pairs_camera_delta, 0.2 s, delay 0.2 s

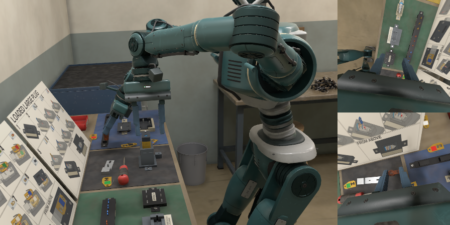R -224 60 1311, -51 83 22, -10 -31 95, 29. L -47 43 900, 6 99 8, -99 7 -9, 48. Base. Camera 554, -4 -95 -31

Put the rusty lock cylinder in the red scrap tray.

R: position x=-47 y=-63 z=+64 rotation rx=+0.0 ry=+0.5 rz=+0.1 grip=-29 | L: position x=+0 y=+1 z=+0 | base forward=+0 left=+0 turn_left=+0.0
